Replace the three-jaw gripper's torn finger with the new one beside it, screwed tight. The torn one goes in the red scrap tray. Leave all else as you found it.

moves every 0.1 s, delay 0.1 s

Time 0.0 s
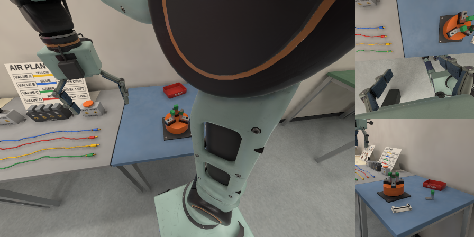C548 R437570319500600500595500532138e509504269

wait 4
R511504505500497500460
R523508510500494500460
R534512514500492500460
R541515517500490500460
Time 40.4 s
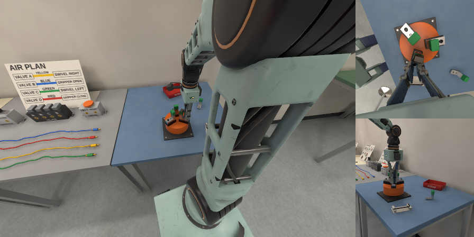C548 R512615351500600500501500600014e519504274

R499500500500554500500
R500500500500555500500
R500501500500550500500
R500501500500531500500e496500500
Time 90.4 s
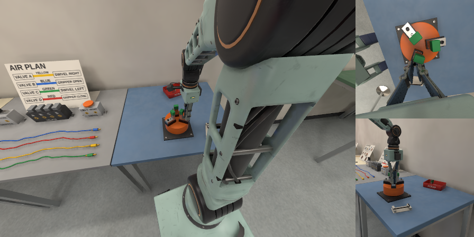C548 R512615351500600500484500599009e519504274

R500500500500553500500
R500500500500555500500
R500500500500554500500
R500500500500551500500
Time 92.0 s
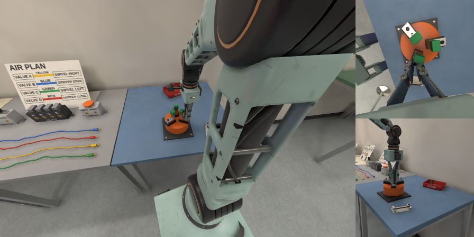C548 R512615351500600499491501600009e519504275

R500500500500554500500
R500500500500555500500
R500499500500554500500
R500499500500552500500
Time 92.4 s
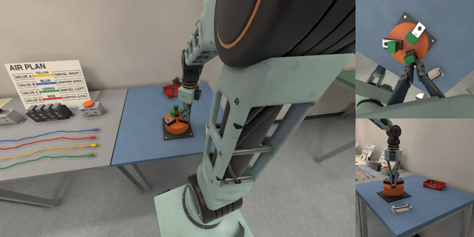C548 R512615351500600500559500581009e519504274

R500499500500531500500
R500499500500506500515
R500499500500478500505
R500499500500456500500
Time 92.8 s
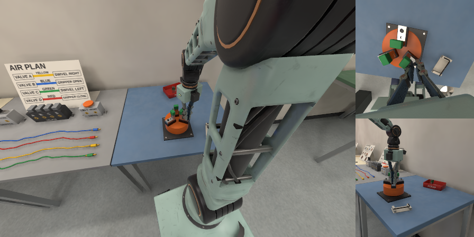C548 R512615351500600500581500559010e519504274

R500500500500448500500
R500500500500445500500
R500500500500445500500
R500500500500449500500
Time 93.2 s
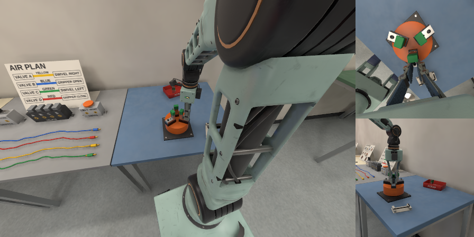C548 R512615351500600500515501599014e519504274

R500501500500468500500
R500500500500493500486
R500500499500521500500
R500500500500544500500
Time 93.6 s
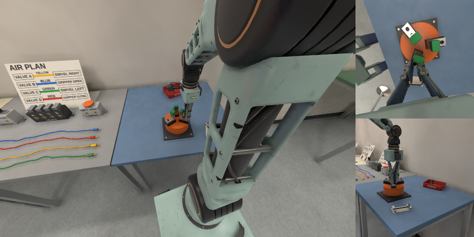C548 R512615351500600499483501599010e519504275

R500500500500553500500
R500500500500555500500
R500500500500556500500
R500500500500551500500
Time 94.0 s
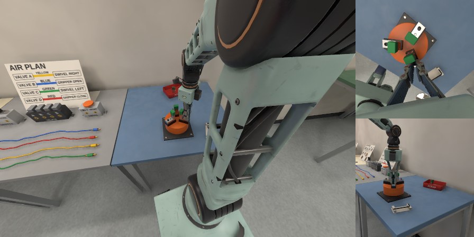C548 R512615351500600500559500581009e519504274

R500500500500532500500
R500500500500507500514
R500500500500478500505
R500500500500456500500
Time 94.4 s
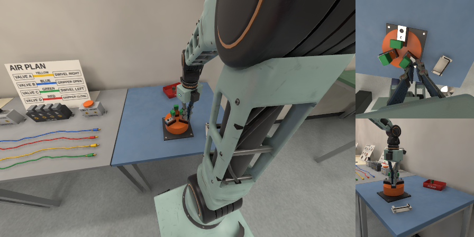C548 R512615351500600500581500558013e519504274

R500500500500447500500
R500500500500446500500
R500500500500445500500
R500500500500450499500
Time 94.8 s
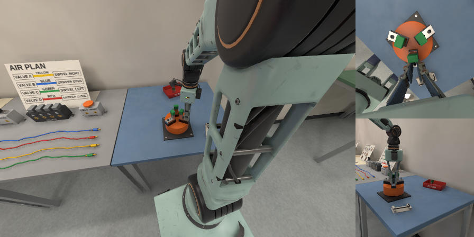C548 R512615351499600500514500599014e519504274

R500500500500469499500
R500500500500493500486
R500500500500522500500
R500500500500544500500
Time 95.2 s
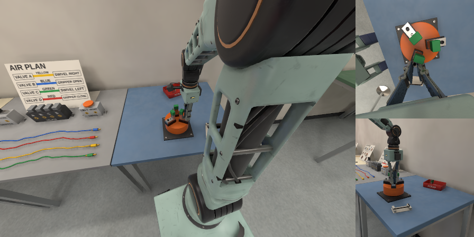C548 R512615351500600499483501599010e519504275

R500500500500554500500
R500499500500555500500
R500499500500554500500
R500499500500550500500
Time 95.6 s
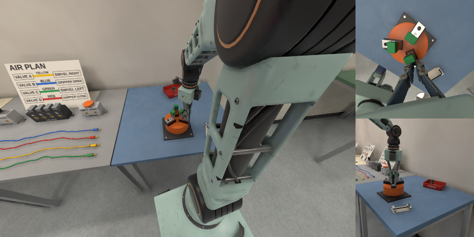C548 R512615351500600499567500574008e519504274

R500499500500532500500
R500499500500508500514
R500499500500479500505
R500499500500456500500
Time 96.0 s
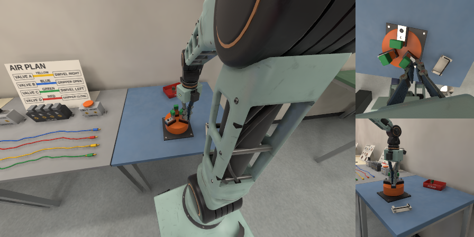C548 R512615351500600499576500564014e519504275

R500500500500446500500
R500500500500446500500
R500500500500446500500
R500500500500449500500
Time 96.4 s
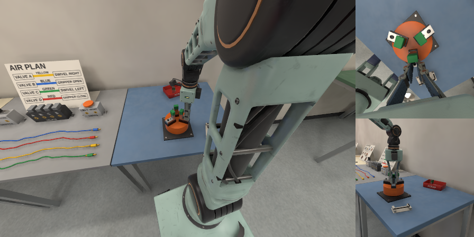C548 R512615351500600499516501599013e519504275

R500500500500468500500
R500500500500488500500
hold
hold
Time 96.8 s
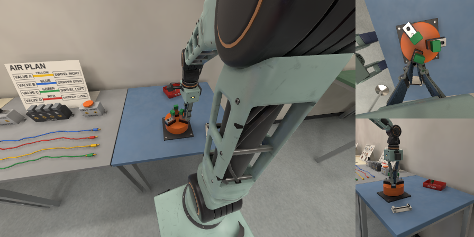C548 R512615351500600499476501597013e519504275

hold
R500501500500504500487
R500501500500523500500
R500500500500544500500
R500500500500553500500
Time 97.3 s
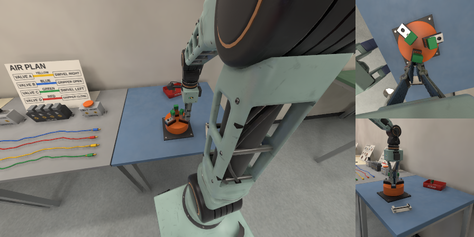C548 R512615351500600499501501600009e519504275

R500500500500554500500
R500500500500555500500
R500500500500552500500
R500500500500531500500
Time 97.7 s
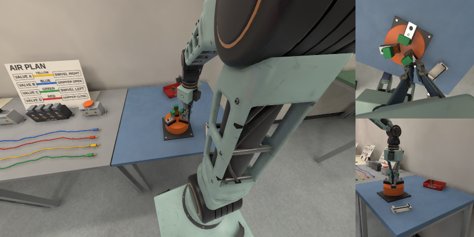C548 R512615351500600499580500560008e519504275

R500500500500509500514
R500500500500494500505
R500500500500485500500
R500500500500482500500
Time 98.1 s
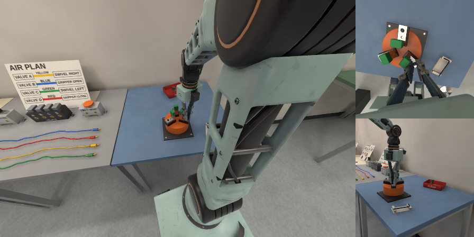C548 R512615351500600499581500559013e519504275

R500500500500481500500
R500500500500481500500
R500500500500480500500
R500500500500467500500
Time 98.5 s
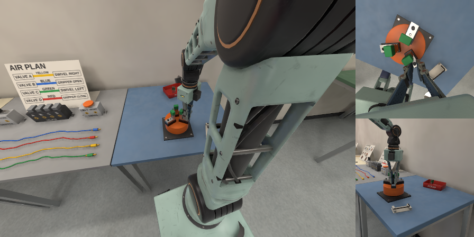C548 R512615351500600499560500580013e519504275

R500500500500453500500
R500500500500447500500
R500500500500449500500
R500500500500468500500
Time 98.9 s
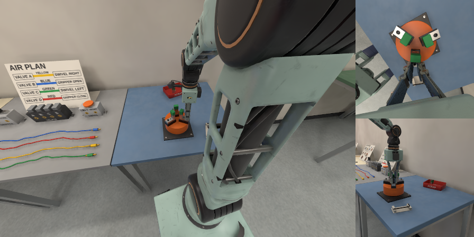C548 R512615351500600499495501600013e519504274

R500500500500493500487
R500500500500522500500
R500500500500544500500
R500500500500553500500
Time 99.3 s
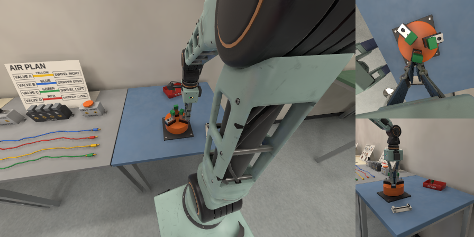C548 R512615351500600499501501600009e519504275

R500500500500555500500
R500500500500555500500
R500500500500550500500
R500500500500531500500
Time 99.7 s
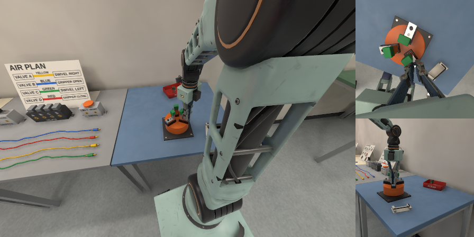C548 R512615351500600499574500567008e519504274

R500500500500511500500
hold
hold
hold
R500500500500496500514
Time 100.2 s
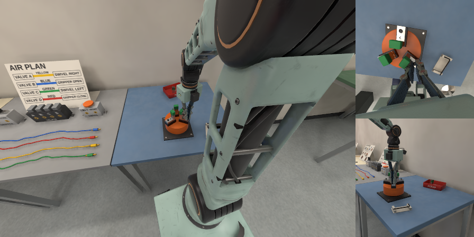C548 R512615351500600499585500552008e519504274

R500500500500476500506
R500500500500456500500
R500501500500447500500
R500500500500445500500
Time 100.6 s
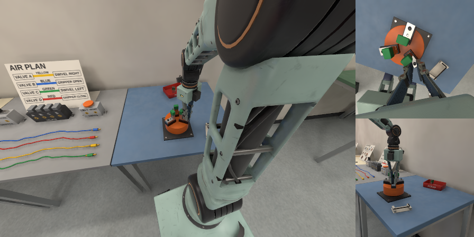C548 R512615351500600499554500584014e519504274

R500500500500445500500
R500500500500449500500
R500500500500468500500
R500500500500493500486
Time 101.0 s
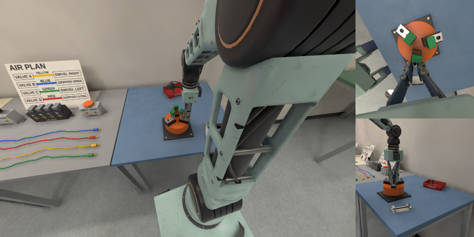C548 R512615351500600499481501598014e520504274

R500500500500522500500
R500500500500544500500
R500500500500553500500
R500500500500555500500
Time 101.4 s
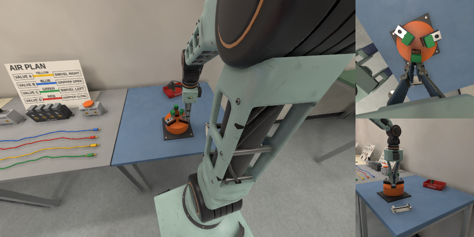C548 R512615351500600500521500598008e520504274

R500500500500554500500
R500500500500551500500
R500500500500532500500
R500500500500507500515
